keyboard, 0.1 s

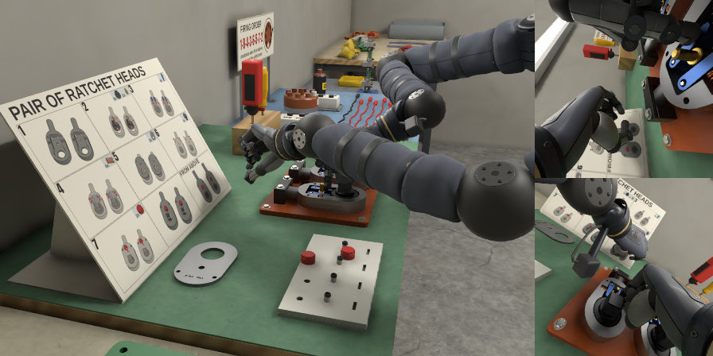R 118 377 932, -36 93 -6, -92 -34 21, 0, tips 21 44 80, 17 47 124, 6 44 74, -10 41 66, -22 38 59. L -44 361 949, -70 69 21, -3 26 -97, 5, tips 18 -33 106, 18 -62 108, 7 -44 74, -10 -40 66, -22 -39 59. Base. Camera 422, 0 37 93, 100 0 0

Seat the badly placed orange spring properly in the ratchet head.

R> w1
